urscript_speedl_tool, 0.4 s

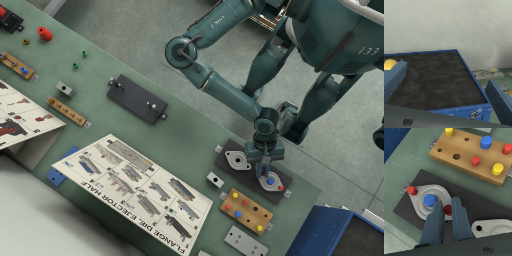R 221 1036 44, 8 74 -67, -99 1 -11, 12. L 598 785 -62, -65 7 -75, -72 25 65, 110. Base. Camera 1902, 0 98 18, 100 0 0

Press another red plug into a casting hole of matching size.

speedl(in_tool([-0.025, 0.003, 0.034, 0.00, 0.00, 0.00]), a=5) # right
rq_move(255) # right
speedl(in_tool([0.000, 0.000, 0.000, 0.00, 0.00, 0.00]), a=5) # left
rq_move(0) # left
set_base([0.000, 0.000, 0.000])
